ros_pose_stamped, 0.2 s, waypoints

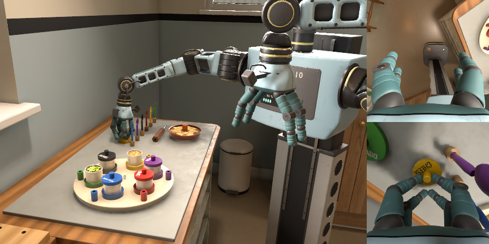R 274 -647 41, 15 2 -99, -16 99 0, 14, tips 18 -17 131, 19 14 131, -19 7 131, -19 -7 131. L 411 139 335, 0 0 -100, 0 -100 0, 112, tips 19 66 131, 19 -66 131, -19 -66 131, -19 66 131. Base. Camera 964 482 561, -64 -69 -33, -74 67 2
right_pose: {position: {x: 0.2743, y: -0.6468, z: 0.0405}, orientation: {x: -0.078, y: 0.994, z: 0.005, w: 0.078}}
right_gripper: {position: 0.0141}
right_thumb: {thumb_x: 0.0183, thumb_y: -0.0166, thumb_z: 0.1308}
right_index: {index_x: 0.0186, index_y: 0.0137, index_z: 0.1312}
right_middle: {middle_x: -0.0186, middle_y: 0.0073, middle_z: 0.1314}
right_ring: {ring_x: -0.0186, ring_y: -0.0073, ring_z: 0.1313}
left_pose: {position: {x: 0.4110, y: 0.1392, z: 0.3347}, orientation: {x: -1.000, y: 0.000, z: 0.001, w: 0.001}}
left_gripper: {position: 0.1117}
left_thumb: {thumb_x: 0.0186, thumb_y: 0.0661, thumb_z: 0.1310}
left_index: {index_x: 0.0186, index_y: -0.0661, index_z: 0.1310}
left_middle: {middle_x: -0.0186, middle_y: -0.0661, middle_z: 0.1310}
left_ring: {ring_x: -0.0186, ring_y: 0.0661, ring_z: 0.1310}
base: {forward: 0.0000, left: 0.0000, turn_left: 0.000}

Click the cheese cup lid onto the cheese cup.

right_pose: {position: {x: 0.2745, y: -0.6468, z: 0.0413}, orientation: {x: -0.078, y: 0.994, z: 0.005, w: 0.078}}
right_gripper: {position: 0.0000}
right_thumb: {thumb_x: 0.0183, thumb_y: -0.0036, thumb_z: 0.1258}
right_index: {index_x: 0.0186, index_y: -0.0059, index_z: 0.1217}
right_middle: {middle_x: -0.0186, middle_y: -0.0096, middle_z: 0.1214}
right_ring: {ring_x: -0.0186, ring_y: 0.0090, ring_z: 0.1213}
left_pose: {position: {x: 0.4109, y: 0.1393, z: 0.3348}, orientation: {x: -1.000, y: 0.000, z: 0.001, w: 0.001}}
base: {forward: 0.0000, left: 0.0001, turn_left: 0.000}
